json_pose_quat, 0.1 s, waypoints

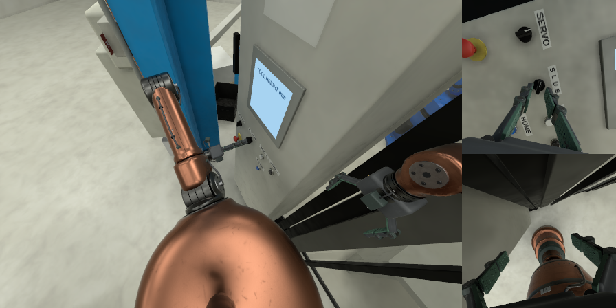R 431 24 1190, 0 0 -100, 0 -100 0, 138. L 324 498 1021, 100 -2 0, -1 -50 87, 30. Camera 54 64 1693, 23 49 -84, 91 -42 0
{"right": {"position": [0.431, 0.024, 1.190], "rotation": [0.001, -1.000, 0.000, 0.001], "gripper": 0.138}, "left": {"position": [0.324, 0.498, 1.021], "rotation": [0.360, 0.616, 0.346, 0.609], "gripper": 0.030}}

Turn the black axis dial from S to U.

{"right": {"position": [0.431, 0.024, 1.191]}, "left": {"position": [0.337, 0.498, 1.021]}}
